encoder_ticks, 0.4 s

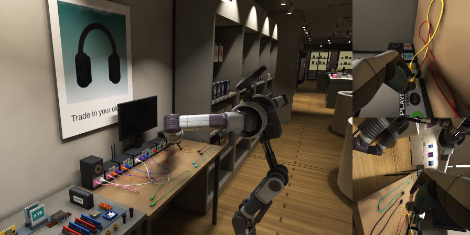R joints 98 104 -101 129 149 -47 -151, 417 -342 138, 61 44 -66, -50 86 12, 16, tips 21 33 153, 23 84 155, 9 54 92. L joints 110 31 -120 100 -18 -26 54, 814 -44 62, 81 -5 -59, -5 99 -15, 3, tips 20 -41 153, 24 -72 156, 9 -56 78. Torso joints 487. Base. Camera -318 1760 835, 49 -84 -24, -86 -50 1
3160,3235,899,3511,3740,1513,328,16,21,33,153,23,84,155,9,54,92,3305,2404,688,3182,1846,1756,2658,3,20,-41,153,24,-72,156,9,-56,78,487,0,0,2048

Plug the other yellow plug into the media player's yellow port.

3159,3235,899,3512,3739,1514,329,16,21,32,153,23,84,155,9,54,93,3303,2405,690,3180,1847,1760,2656,0,21,-52,150,26,-61,152,9,-56,79,487,0,0,2048
